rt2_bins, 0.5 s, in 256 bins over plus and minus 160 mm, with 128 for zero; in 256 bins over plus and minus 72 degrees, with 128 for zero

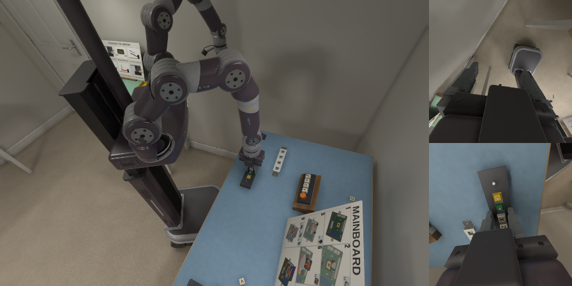R 394 -133 35, 1 1 -100, -87 49 0, 32. L 328 428 206, 0 0 -100, 0 -100 0, 94. Base. Camera 303 -645 805, -6 67 -74, 99 -5 -13

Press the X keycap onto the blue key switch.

0 129 130 140 127 128 128 168 128 128 128 128 128 128 0 128 128 128
